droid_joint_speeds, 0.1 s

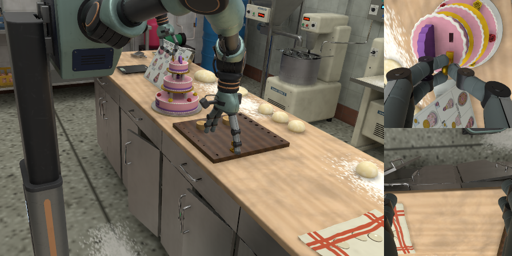R joints -28 118 131 -89 51 137, 359 -359 266, 0 0 -100, 0 100 0, 126, tips 0 -75 146, 12 74 147, -12 74 147. L joints 52 39 51 40 -98 -42, 623 540 298, 26 -17 -95, -89 33 -31, 0, tips 0 7 145, 12 -7 146, -12 -7 146. Torso joints 928. Base. Camera -199 -1141 727, 46 79 -41, 88 -48 6

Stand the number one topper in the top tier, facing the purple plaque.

[-0.01, 0.00, -0.01, 0.01, -0.01, -0.01, 0.00, 0.000, 0.000, 0.000, 0.000, 0.000, 0.000, 0.000, 0.000, 0.000, 0.16, -0.10, -0.22, -0.21, -0.04, -0.07, 1.00, 0.000, 0.000, 0.000, 0.000, 0.000, 0.000, 0.000, 0.000, 0.000, 0.000, 0.000, 0.000, 0.00]
